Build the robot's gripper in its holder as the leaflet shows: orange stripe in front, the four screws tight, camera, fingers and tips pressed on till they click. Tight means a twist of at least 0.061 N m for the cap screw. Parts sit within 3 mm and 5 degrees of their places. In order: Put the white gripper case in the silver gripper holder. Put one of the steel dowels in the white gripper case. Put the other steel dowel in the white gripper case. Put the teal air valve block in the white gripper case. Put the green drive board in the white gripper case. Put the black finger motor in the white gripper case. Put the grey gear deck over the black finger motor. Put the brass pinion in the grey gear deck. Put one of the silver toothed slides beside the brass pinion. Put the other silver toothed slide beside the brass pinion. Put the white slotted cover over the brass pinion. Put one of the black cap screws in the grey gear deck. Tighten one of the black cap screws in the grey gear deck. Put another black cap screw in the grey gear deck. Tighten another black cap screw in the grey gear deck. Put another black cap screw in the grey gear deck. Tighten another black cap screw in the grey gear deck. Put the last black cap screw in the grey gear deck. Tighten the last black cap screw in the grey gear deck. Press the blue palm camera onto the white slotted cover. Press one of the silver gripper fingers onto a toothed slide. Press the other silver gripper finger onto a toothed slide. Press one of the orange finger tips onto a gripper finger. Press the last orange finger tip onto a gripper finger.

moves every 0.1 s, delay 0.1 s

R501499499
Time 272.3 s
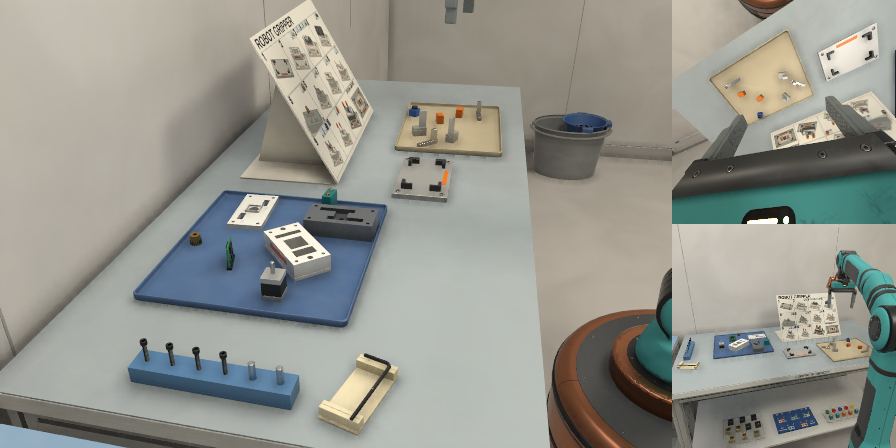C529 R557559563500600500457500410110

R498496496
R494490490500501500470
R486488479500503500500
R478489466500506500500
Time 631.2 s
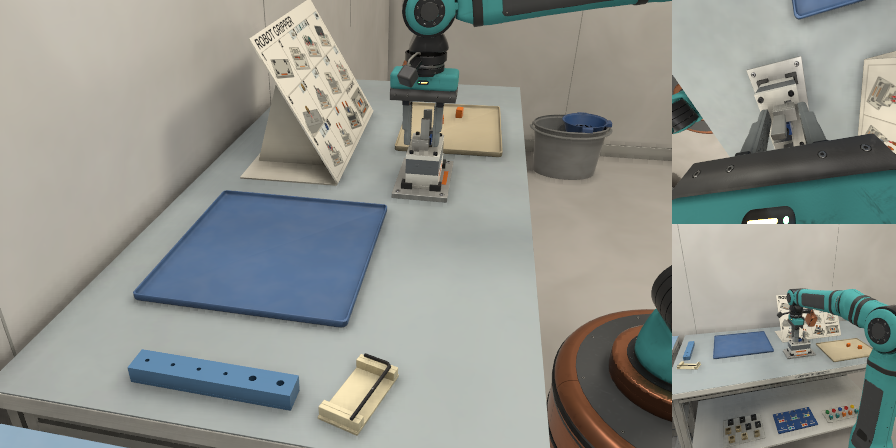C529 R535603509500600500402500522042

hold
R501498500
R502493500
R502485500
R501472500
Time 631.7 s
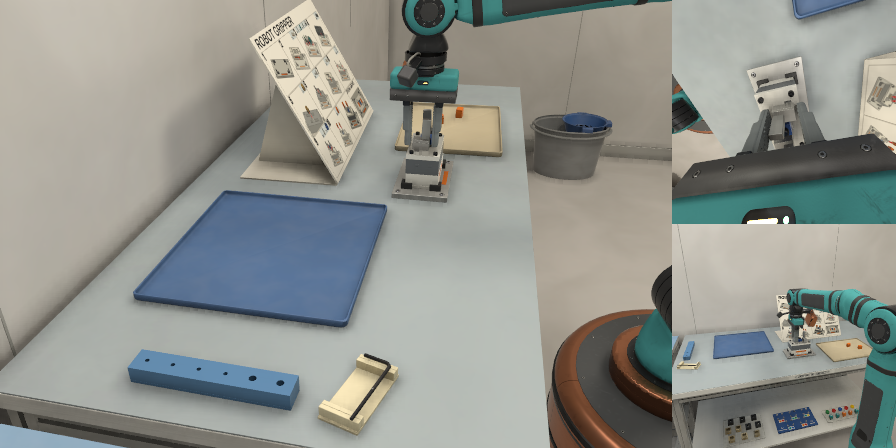C529 R535603509500600500402500522036

R501461501
R502459505500502500500
R505463511500505500500
R508475523500511500500
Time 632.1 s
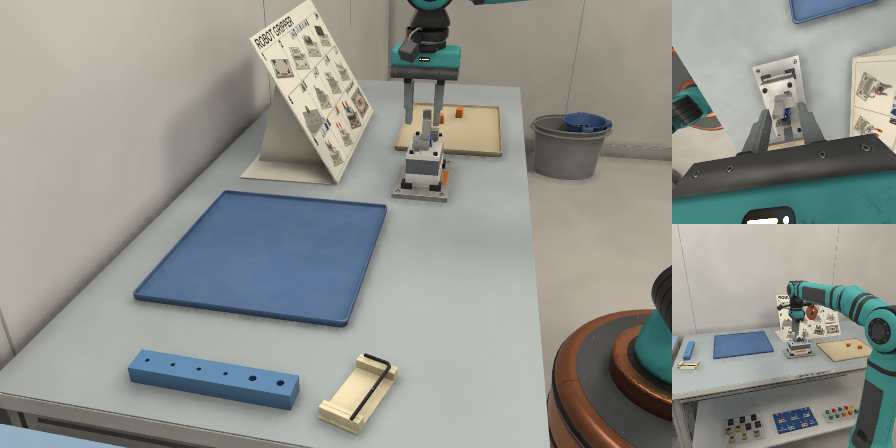C529 R535592509500600500403500522036

R512485537500516500507
R516494553500523500500
R520497564500528500500
R522499571500532500500
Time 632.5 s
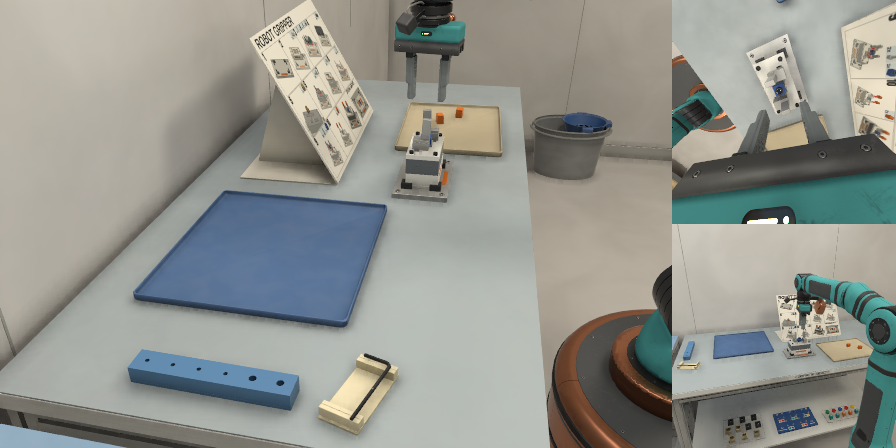C529 R538585520500600500408500539043

R523500573501533500500
R522505574501533500500
R522511574501533500500
R522522575501533499500
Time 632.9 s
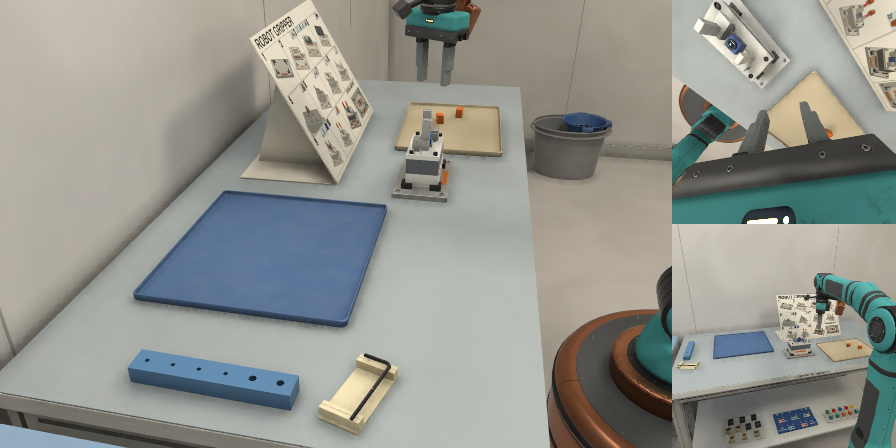C529 R544586545500600499430500571043

R523533575501533499500
R522543573501533499500
R521549570501531500500
R518548560501527500500
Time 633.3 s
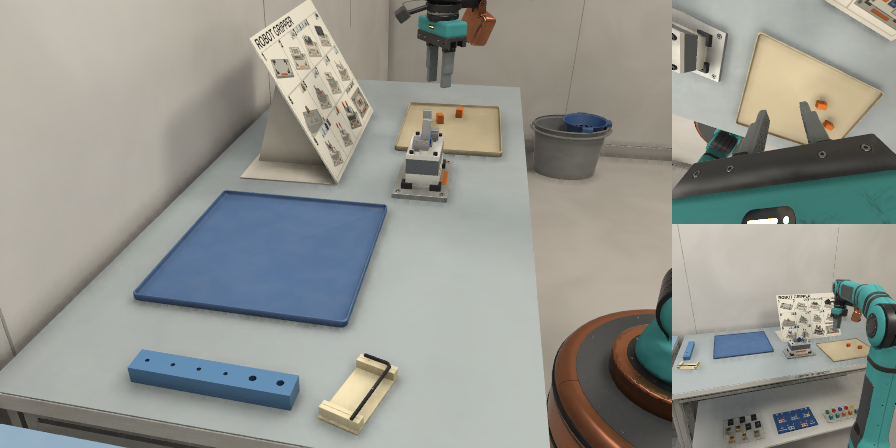C529 R550596572500600499463501593043

R515542548501521500500
R510531531501514500500
R506520517501508500500
R503510506
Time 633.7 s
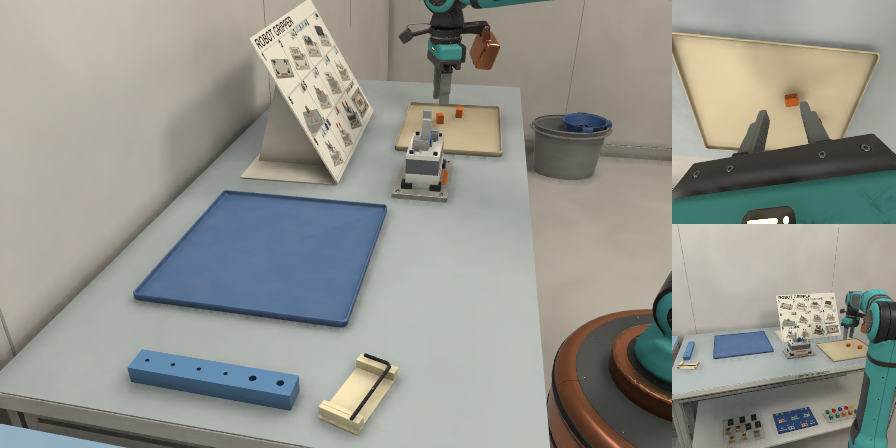C529 R555610589500600499489501599043

hold
R501501500
hold
hold
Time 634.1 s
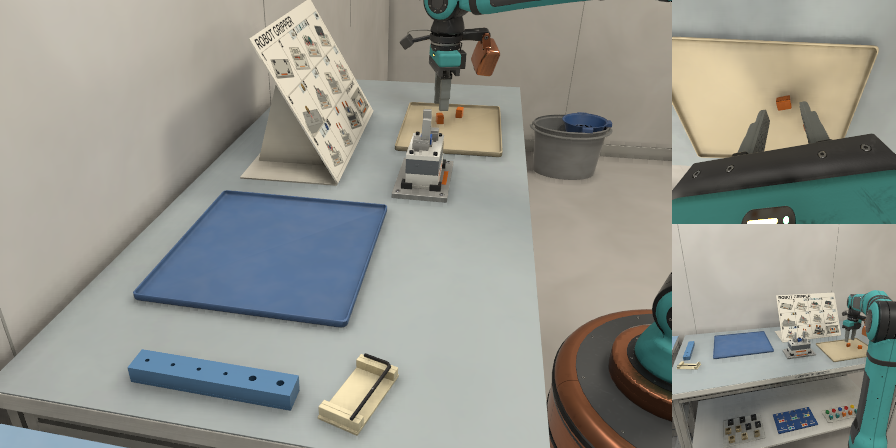C529 R556614592500600500493500600043

hold
hold
hold
R500498498
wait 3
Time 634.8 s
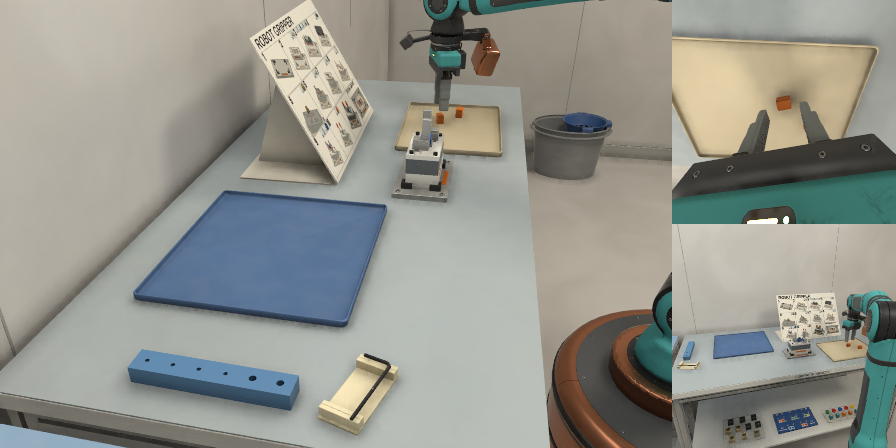C529 R556614592500600500493500600043

R501503499500502500500
R501508499501503499500
R501515499
R500519499
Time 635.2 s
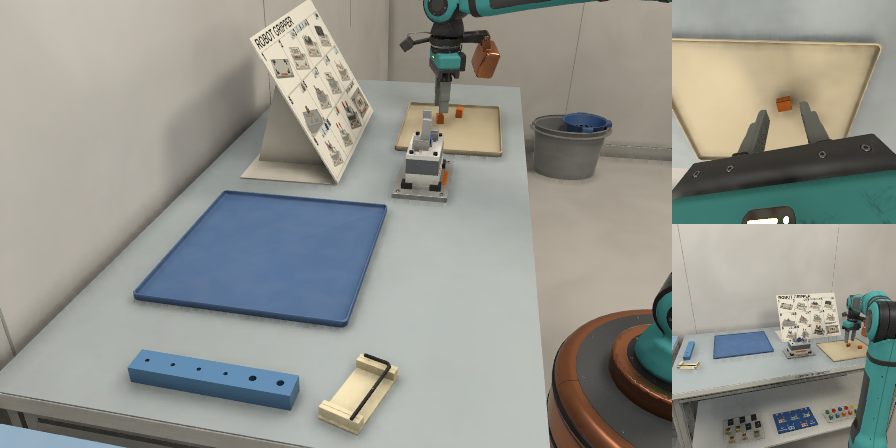C529 R556616592500600500495500600043

R500519500500501500500
R501515500
hold
R501502499500500501460
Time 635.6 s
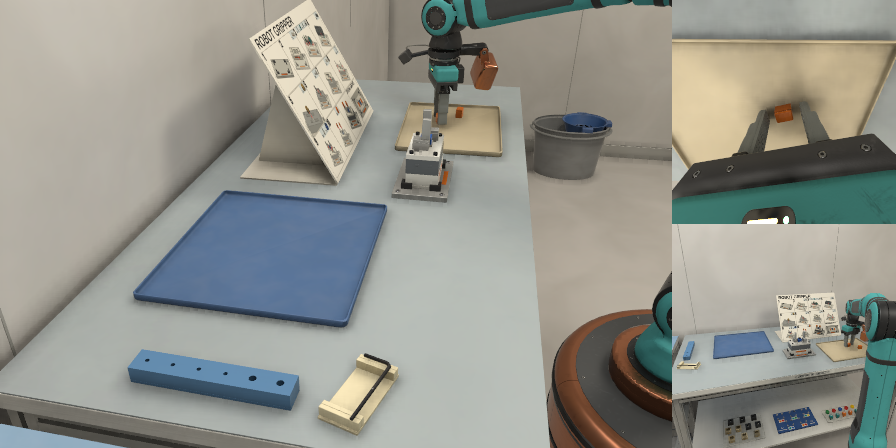C529 R556622592501600500497500600043

R501499499500500501460
R501499499500500500460
hold
R500499499
